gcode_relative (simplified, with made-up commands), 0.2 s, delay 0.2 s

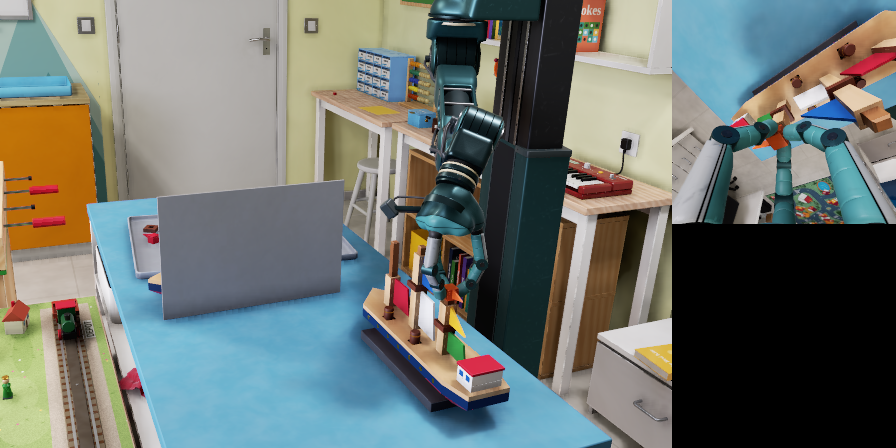R 298 603 169, -1 8 -100, -78 -62 -4, 13, tips 0 -18 152, 7 4 148, -16 9 152. Base. Camera 690 1544 624, -21 -92 -34, -98 21 3

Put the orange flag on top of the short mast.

G91 G1 X0.0 Y0.0 Z0.0 A0.0 B0.0 C0.0 S0.0
M100 (middle) 0.0 0.0 -1.0
